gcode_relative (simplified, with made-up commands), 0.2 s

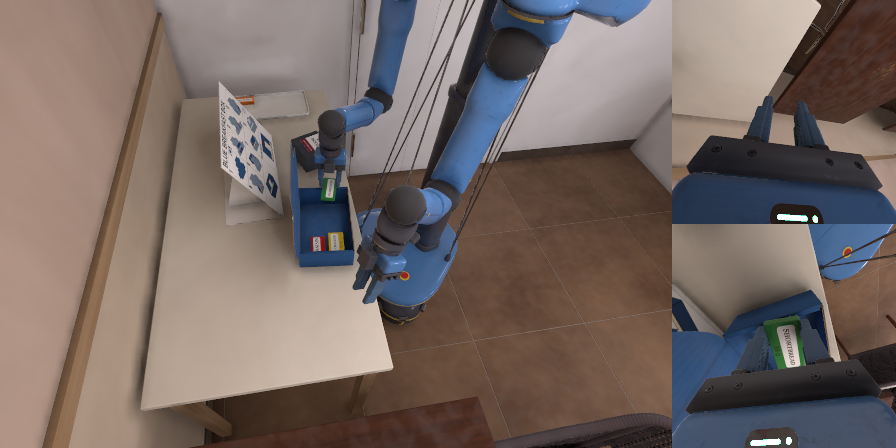R 397 -19 116, 4 5 -100, -85 53 0, 44. L 540 431 272, 41 19 -89, -2 98 21, 32. Base. Camera 776 711 1002, -29 -52 -80, -89 46 3

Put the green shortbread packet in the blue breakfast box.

T1 G91 G1 X2.2 Y29.1 Z-19.3 A0.1 B0.0 C5.9 S41.7
